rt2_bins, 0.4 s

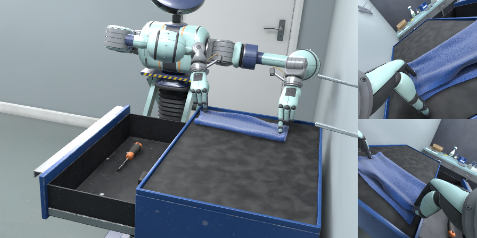R 428 244 185, -2 20 -98, 99 13 1, 0, tips 16 39 123, 16 55 124, 7 45 63, -10 43 55. L 458 531 181, 0 1 -100, -100 1 0, 62, tips 15 6 125, 15 -99 126, 7 -44 74, -10 -40 66. Camera 1979 574 779, -89 -25 -38, -29 96 6

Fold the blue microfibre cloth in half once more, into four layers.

0 128 128 128 128 128 128 255 128 128 128 128 128 128 128 128 128 128 128 128 125 128 128 128 128 126 54 128 126 129 129 120 125 128 128 128 128 128 128
